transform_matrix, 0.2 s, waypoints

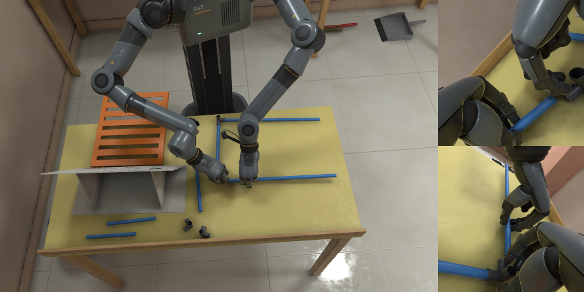R 569 -186 813, 0 2 -100, 69 72 1, 28, tips 17 25 123, 26 69 124, 6 70 124, -13 40 67. L 620 -83 804, 3 7 -100, -92 39 0, 7, tips 17 -34 123, 24 -58 124, 6 -57 124, -14 -43 56. Base. Camera 1158 -302 2051, -49 12 -86, 33 94 -6
right matrix: -0.723 0.691 0.002 0.569 0.691 0.723 0.017 -0.186 0.010 0.014 -1.000 0.813; gripper: 0.028; thumb: 0.017 0.025 0.123; index: 0.026 0.069 0.124; middle: 0.006 0.070 0.124; ring: -0.013 0.040 0.067
left matrix: -0.385 -0.922 0.034 0.620 -0.919 0.387 0.071 -0.083 -0.079 -0.004 -0.997 0.804; gripper: 0.007; thumb: 0.017 -0.034 0.123; index: 0.024 -0.058 0.124; middle: 0.006 -0.057 0.124; ring: -0.014 -0.043 0.056
base: 0.000 0.000 0.000

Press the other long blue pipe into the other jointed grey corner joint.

right matrix: -0.723 0.691 0.003 0.570 0.691 0.723 0.017 -0.183 0.010 0.014 -1.000 0.814; gripper: 0.023; thumb: 0.017 0.031 0.122; index: 0.026 0.067 0.124; middle: 0.006 0.066 0.124; ring: -0.013 0.040 0.065
left matrix: -0.385 -0.922 0.035 0.620 -0.919 0.387 0.071 -0.082 -0.079 -0.004 -0.997 0.804; gripper: 0.000; thumb: 0.020 -0.053 0.116; index: 0.023 -0.049 0.121; middle: 0.006 -0.048 0.120; ring: -0.013 -0.043 0.056
